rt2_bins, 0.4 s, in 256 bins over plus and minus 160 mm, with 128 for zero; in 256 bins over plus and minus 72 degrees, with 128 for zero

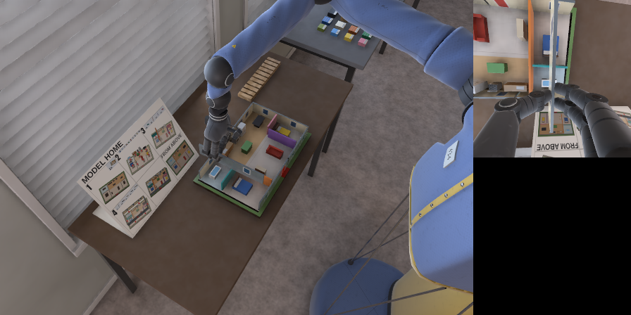R 789 -158 172, 2 9 -100, 28 96 9, 0, tips 0 -11 175, 15 11 177, -15 12 177. Base. Camera 526 592 1285, 14 -55 -82, -97 -26 1

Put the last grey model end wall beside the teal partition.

0 128 178 92 128 128 128 255 128 128 128 128 128 128 128 128 128 128 128 128
